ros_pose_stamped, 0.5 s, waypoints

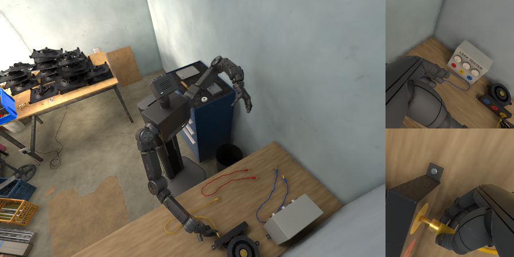R 662 -281 52, 66 68 -32, -12 -32 -94, 11, tips 13 27 105, 20 50 105, 5 50 105, -8 36 47, -18 35 43. L 444 227 559, 20 -82 -54, -83 -43 36, 81, tips 13 10 103, 18 -89 104, 3 -89 105, -11 -90 102, -24 -88 86. Base. Camera 777 -468 1296, -47 43 -77, 75 66 -8
right_pose: {position: {x: 0.6619, y: -0.2812, z: 0.0524}, orientation: {x: -0.773, y: 0.251, z: -0.256, w: 0.524}}
right_gripper: {position: 0.0108}
right_thumb: {thumb_x: 0.0126, thumb_y: 0.0269, thumb_z: 0.1048}
right_index: {index_x: 0.0197, index_y: 0.0500, index_z: 0.1051}
right_middle: {middle_x: 0.0052, middle_y: 0.0505, middle_z: 0.1046}
right_ring: {ring_x: -0.0085, ring_y: 0.0359, ring_z: 0.0469}
right_little: {little_x: -0.0182, little_y: 0.0349, little_z: 0.0429}
left_pose: {position: {x: 0.4437, y: 0.2267, z: 0.5594}, orientation: {x: 0.790, y: -0.380, z: 0.306, w: 0.372}}
left_gripper: {position: 0.0806}
left_thumb: {thumb_x: 0.0127, thumb_y: 0.0103, thumb_z: 0.1033}
left_index: {index_x: 0.0178, index_y: -0.0890, index_z: 0.1043}
left_middle: {middle_x: 0.0033, middle_y: -0.0895, middle_z: 0.1053}
left_ring: {ring_x: -0.0106, ring_y: -0.0901, ring_z: 0.1021}
left_little: {little_x: -0.0236, little_y: -0.0879, little_z: 0.0857}
base: {forward: 0.0000, left: 0.0000, turn_left: 0.000}

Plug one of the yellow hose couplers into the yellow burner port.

right_pose: {position: {x: 0.6676, y: -0.2876, z: 0.0541}, orientation: {x: -0.773, y: 0.252, z: -0.256, w: 0.523}}
right_gripper: {position: 0.0000}
right_thumb: {thumb_x: 0.0150, thumb_y: 0.0458, thumb_z: 0.0983}
right_index: {index_x: 0.0184, index_y: 0.0422, index_z: 0.1022}
right_middle: {middle_x: 0.0048, middle_y: 0.0436, middle_z: 0.1016}
right_ring: {ring_x: -0.0089, ring_y: 0.0353, ring_z: 0.0473}
right_little: {little_x: -0.0179, little_y: 0.0349, little_z: 0.0429}
left_pose: {position: {x: 0.4434, y: 0.2270, z: 0.5595}, orientation: {x: 0.789, y: -0.381, z: 0.306, w: 0.372}}
